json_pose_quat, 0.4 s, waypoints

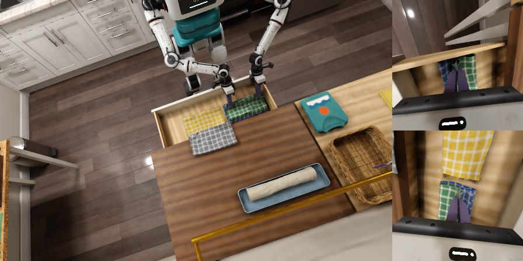R 576 22 726, 44 0 -90, -90 0 -44, 4. L 576 217 727, 43 0 -90, 90 0 43, 4. Base. Camera 1152 -217 1976, -37 -2 -93, 30 94 -14
{"right": {"position": [0.576, 0.022, 0.726], "rotation": [0.157, -0.688, 0.690, -0.159], "gripper": 0.004}, "left": {"position": [0.576, 0.217, 0.727], "rotation": [0.156, 0.691, 0.689, 0.157], "gripper": 0.004}, "base": [0.000, 0.000, 0.000]}

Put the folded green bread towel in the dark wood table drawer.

{"right": {"position": [0.572, 0.021, 0.724], "rotation": [0.154, -0.689, 0.691, -0.155]}, "left": {"position": [0.571, 0.216, 0.725], "rotation": [0.152, 0.691, 0.689, 0.155], "gripper": 0.002}, "base": [0.001, 0.000, 0.000]}
